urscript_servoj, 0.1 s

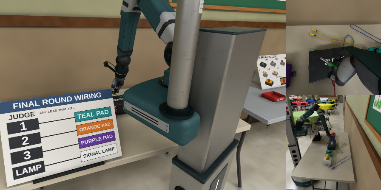R joints 10 44 120 -3 62, 536 -42 130, 9 52 -85, 43 -79 -44, 1, tips 17 35 105, 19 57 108, 7 45 63. Torso joints 738. Base. Camera -287 526 583, 64 -65 -41, -70 -71 4
servoj([0.1662, 0.7629, 2.0864, -0.0532, 1.0831])
rq_move(253)
set_thumb([0.017, 0.035, 0.105])
set_index([0.019, 0.057, 0.108])
set_middle([0.007, 0.045, 0.063])
set_torso([0.738])
set_base([0.000, 0.000, 0.0000])

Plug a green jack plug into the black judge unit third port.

servoj([0.1819, 0.7034, 2.2544, -0.0892, 1.3052])
rq_move(255)
set_thumb([0.020, 0.054, 0.094])
set_index([0.022, 0.038, 0.095])
set_base([0.000, 0.000, -0.0001])
